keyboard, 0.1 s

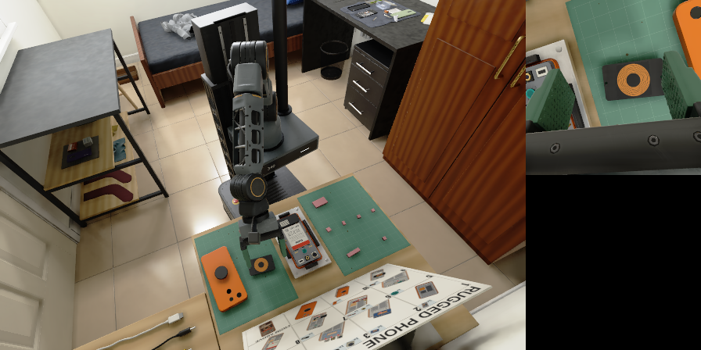R -50 684 288, 17 76 -63, -97 1 -25, 84. Base. Camera 749, -6 77 63, 100 8 0

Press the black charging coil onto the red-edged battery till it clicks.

> a4 f6 s3
